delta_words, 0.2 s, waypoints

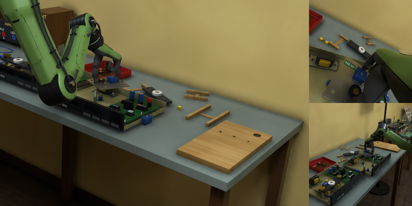R -116 581 1678, 0 100 0, 85 0 52, 46, tips 15 6 125, 15 88 126, 6 46 63, -10 43 55. Base. Camera 682, 3 37 93, 100 -8 0

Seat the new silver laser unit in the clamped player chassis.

R right 1 down 1 away 1 tipaway 0 close 15t503522498i502477499m500500500r500500500 B468499538
